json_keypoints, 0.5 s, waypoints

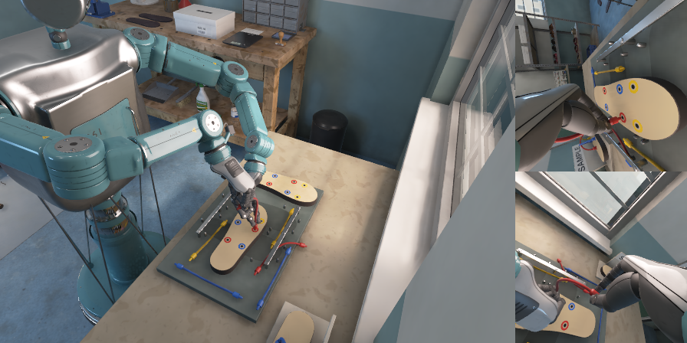R 555 13 199, -1 0 -100, 97 -26 -1, 0, tips 16 36 125, 16 58 127, 7 45 63. L 569 71 82, 63 -30 -72, 50 86 8, 0, tips 15 -39 126, 16 -54 126, 6 -44 67. Base. Camera 841 -498 817, -32 68 -65, 89 45 3
{"right": {"points": [556.0, 12.2, 318.9, 545.5, 15.2, 199.0, 565.3, 9.9, 198.9], "thumb": [15.8, 36.0, 124.6], "index": [15.7, 58.4, 126.5], "middle": [6.8, 44.6, 62.9]}, "left": {"points": [493.3, 106.1, 168.4, 573.9, 79.2, 83.0, 563.9, 61.9, 81.3], "thumb": [14.8, -38.5, 125.9], "index": [16.2, -54.4, 126.3], "middle": [6.5, -44.3, 66.8]}, "base": [0.0, 0.0, 0.000]}

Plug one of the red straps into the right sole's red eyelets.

{"right": {"points": [555.9, 12.2, 318.9, 545.7, 15.1, 199.0, 565.0, 10.0, 198.9], "thumb": [17.2, 46.0, 121.5], "index": [17.1, 49.0, 123.8], "middle": [6.8, 44.6, 63.7]}, "left": {"points": [492.6, 103.5, 168.6, 573.1, 80.0, 82.2, 563.1, 62.8, 79.9], "thumb": [15.2, -49.2, 122.7], "index": [17.5, -46.2, 123.6], "middle": [6.5, -44.3, 66.1]}, "base": [0.0, -0.1, 0.000]}
